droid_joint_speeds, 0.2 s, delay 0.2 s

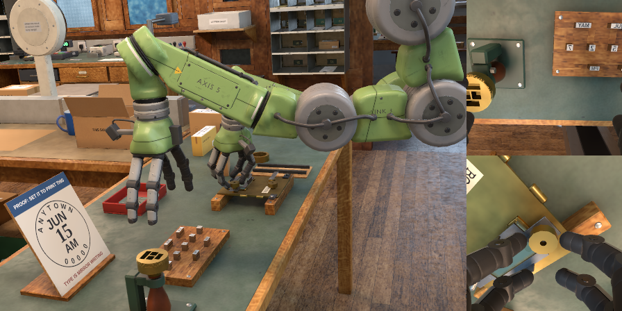R joints -14 -13 56 69 121 131 92, 513 -138 66, 17 -15 -97, 63 78 0, 27, tips 18 -22 147, 18 21 146, -18 18 146, -18 -18 146. L joints 12 -16 92 42 75 -165 153, 483 285 185, 0 0 -100, 0 -100 0, 126, tips 18 74 147, 18 -74 147, -18 -74 147, -18 74 147. Torso joints 805. Base. Camera 55 1064 535, 33 -89 -30, -94 -33 -7

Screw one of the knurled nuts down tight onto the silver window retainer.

[0.22, -0.13, 0.18, -0.10, 0.65, -0.16, -2.19, 0.78, 0.000, 0.000, 0.000, 0.000, 0.000, 0.000, 0.000, 0.000, 0.000, 0.000, 0.000, 0.000, 0.00, 0.00, 0.00, 0.00, 0.00, 0.00, 0.00, 0.00, 0.000, 0.000, 0.000, 0.000, 0.000, 0.000, 0.000, 0.000, 0.000, 0.000, 0.000, 0.000, 0.000, 0.000, 0.000, 0.00]
